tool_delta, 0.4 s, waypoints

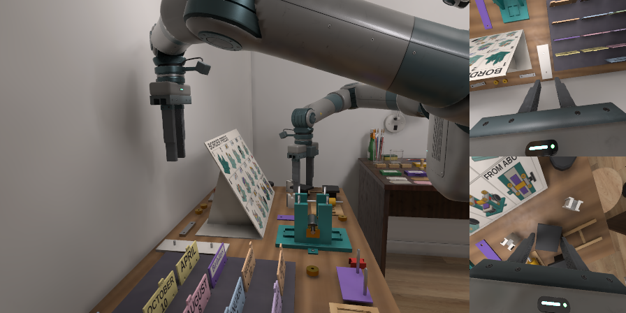R 245 318 1080, 0 100 0, 75 0 66, 67. L -145 115 705, 0 100 0, -21 0 -98, 37. Camera 363, -1 17 98, 100 3 0

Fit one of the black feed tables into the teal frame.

R500500500500500500455 L500500500
